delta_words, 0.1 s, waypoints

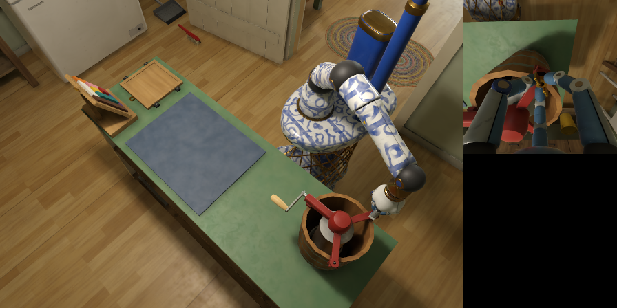R 427 1058 371, 0 100 0, 25 0 -97, 12, tips 0 -12 146, 14 8 146, -12 8 146. Base. Camera 1333, -4 87 49, 100 4 0

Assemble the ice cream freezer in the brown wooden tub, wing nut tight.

R right 1 up 2 near 1 cw 10 close 12t500508496i489495494m510494495 B500500500
